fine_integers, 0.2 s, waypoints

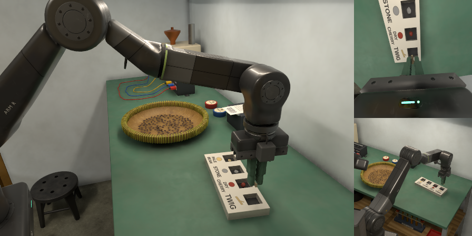R 668 -313 83, 0 0 -100, 93 -36 0, 9. Camera 295 -656 467, 42 81 -42, 88 -48 -5
66774,-31266,8347,25926,17718,40,858

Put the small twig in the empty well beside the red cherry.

66808,-31266,7546,25930,17720,43,801
